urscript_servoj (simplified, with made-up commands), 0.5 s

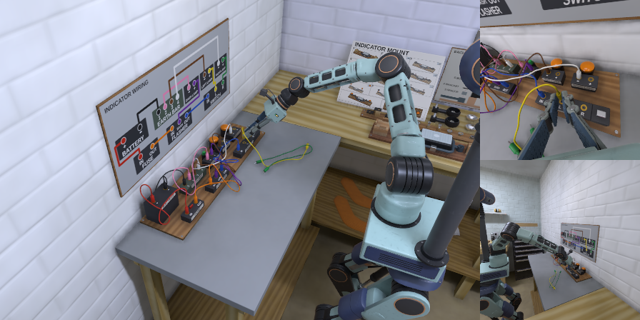R joints 73 58 55 90 -5 29 -66, 634 -252 85, 62 32 -72, 45 -89 -1, 11. Torso joints 340. Base. Camera 147 967 1009, 31 -71 -63, -92 -40 0
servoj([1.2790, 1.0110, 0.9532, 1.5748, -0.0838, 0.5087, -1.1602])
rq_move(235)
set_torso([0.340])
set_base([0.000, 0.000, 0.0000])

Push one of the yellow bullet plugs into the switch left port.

servoj([1.2748, 1.0097, 0.9490, 1.5762, -0.0863, 0.5080, -1.1582])
rq_move(255)
set_base([0.000, 0.000, 0.0003])
